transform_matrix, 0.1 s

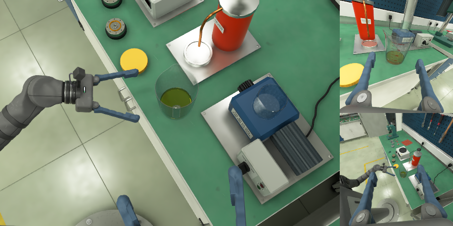R 348 -63 611, 49 70 -52, 84 -54 7, 124. L 506 244 95, 70 -67 -25, -69 -72 2, 124. Camera 308 -85 1069, 22 21 -95, 69 -73 0
right matrix: 0.231 0.842 0.488 0.348 0.469 -0.535 0.702 -0.063 0.852 0.066 -0.519 0.611; gripper: 0.124
left matrix: 0.192 -0.690 0.697 0.506 -0.161 -0.723 -0.671 0.244 0.968 0.016 -0.250 0.095; gripper: 0.124

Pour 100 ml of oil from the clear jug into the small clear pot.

right matrix: 0.231 0.842 0.487 0.348 0.469 -0.535 0.702 -0.063 0.852 0.066 -0.519 0.611
left matrix: 0.185 -0.681 0.708 0.505 -0.174 -0.732 -0.659 0.242 0.967 -0.002 -0.254 0.084
